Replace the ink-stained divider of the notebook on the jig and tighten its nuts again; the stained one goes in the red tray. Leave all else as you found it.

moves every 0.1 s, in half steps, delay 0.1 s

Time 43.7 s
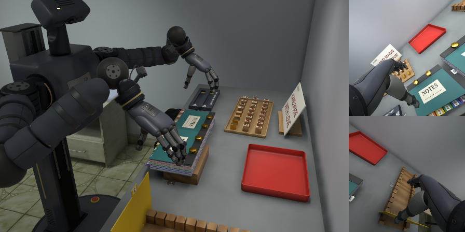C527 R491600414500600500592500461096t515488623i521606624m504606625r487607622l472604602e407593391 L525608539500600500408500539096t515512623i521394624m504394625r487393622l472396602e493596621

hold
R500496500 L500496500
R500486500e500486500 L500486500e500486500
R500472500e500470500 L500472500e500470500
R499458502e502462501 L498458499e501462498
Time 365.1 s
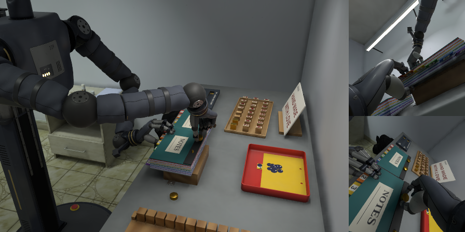C527 R520629484499600500540500592012t516527624i515566625m507543574r490540566l479539559e441578431 L495640500593519470482598506035t516477624i524427625m507428624r490457556l478458551e448619587

R501500498500516500500
R500500500500536500500t500503500i500499500
R501500498498554499500t500511498i501493498m500500498r500500498l500501499
R501502498500568500500t501517496i502488496m500500497r500500497l500500497
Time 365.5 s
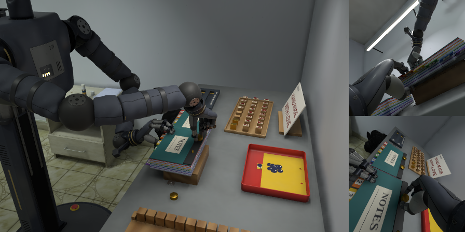C527 R520629484499600500556500583012t515527624i515564625m507544575r490540566l479539559e439579427 L495640500593519470482598506035t516477624i524427625m507428624r490457556l478458551e448619588

R500500500500576500500t501511497i502489497l501500497e486504472
R501500498500580500500t501512497i501488497m500500497r500500497l501500497
R503500499501582498500i501487496m500500497r500500497l501501497e497512503
R501500498500590500500t502515496i502484495m500500497
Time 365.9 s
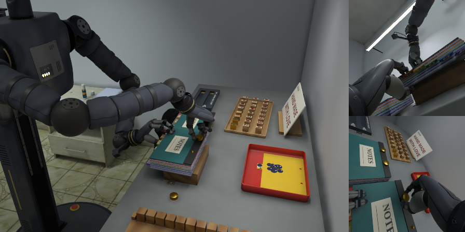C527 R520629484500600500594500534009t515529624i515564625m507544570r490540562l479539555e437580422 L495640500593519470482598506035t516477624i524427625m507428624r490457556l478458551e448619587

R501500498500600500500m500500497r500500497l500500498
R501500498500604500500t503516495m500500497l500500498
R500500500500600500500i502483494m500500497r500501497l500500498e527490573
R500500500500590500500m500500497l500501498e529472574
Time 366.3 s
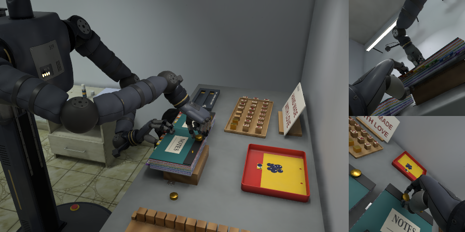C527 R520630484500600501592500462008t515530624i516564625m507544567r490540559l479540553e441581434 L495640500593519470482598506035t516477624i524427625m507428624r490457556l478458551e448619587

R500500500498578499500t502515496i502484495m500500497
R498500499497556501500t500508498i501492498m500500499e513484559
R498500499499526502500t499500500i501500500m500500502r500499501l500499501
Rt499498500i500501500m500500502
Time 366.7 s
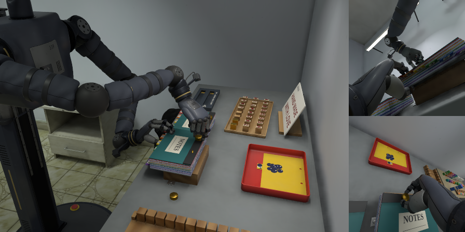C527 R520629484501600500570499428009t516530624i515565625m507544564r490541558l479541552e444578444 L495640500593519470482598506035t516477624i524427625m507428624r490457556l478458551e448619587

Rt500497500i501502500
R500500500500472500500i500502500
R500500500500430500500
R499500497500400500500t500499500e480496404
